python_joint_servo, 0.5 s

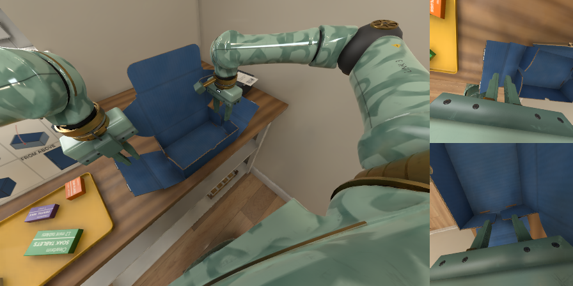R joints 112 52 -102 105 122 -98 -21, 526 -259 885, 5 1 -100, 97 23 5, 45. L joints 109 28 -88 112 129 -104 131, 451 56 932, 2 -11 -99, 23 -97 11, 13. Torso joints 218. Base. Camera 184 -36 1242, 52 -30 -80, -49 -87 0
right.servo_j([1.960, 0.907, -1.776, 1.830, 2.131, -1.714, -0.368])
right.gripper.move(0.045)
left.servo_j([1.909, 0.486, -1.538, 1.962, 2.244, -1.818, 2.282])
left.gripper.move(0.013)
torso.move(0.218)
base.move(0.000, 0.000, 0.000)

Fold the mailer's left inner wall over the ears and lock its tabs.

right.servo_j([1.947, 0.902, -1.780, 1.819, 2.126, -1.708, -0.376])
right.gripper.move(0.046)
left.servo_j([1.718, 0.805, -1.476, 2.176, 2.066, -1.717, 2.123])
left.gripper.move(0.010)
torso.move(0.217)
